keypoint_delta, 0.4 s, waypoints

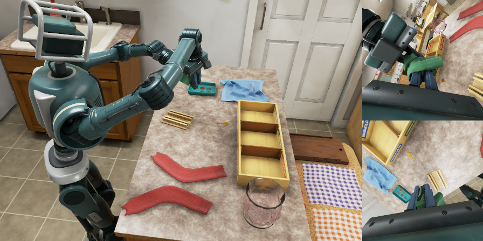R 71 671 1102, 14 98 16, -66 21 -72, 12. L 43 656 1122, 71 25 -66, -34 94 -2, 11. Base. Camera 900, 1 62 78, 100 -1 0

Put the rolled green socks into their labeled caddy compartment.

R498501501496502494504499502 L489495511501502502504494502 B500500500
